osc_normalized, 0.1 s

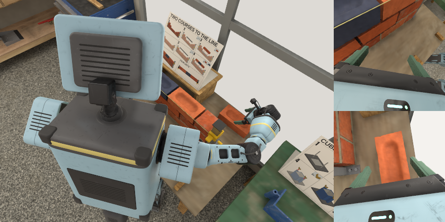R 483 -560 119, 28 48 -83, 86 -52 -1, 110. L 405 46 208, 5 -70 -71, -100 -7 0, 110. Base. Camera -221 -260 1191, 51 13 -85, 23 -97 0

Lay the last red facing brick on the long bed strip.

[-0.004, -0.014, -0.004, 0.000, 0.000, 0.000, -1.00, 0.000, 0.000, 0.000, 0.000, 0.000, 0.000, -1.00, 0.000, 0.000, 0.000]
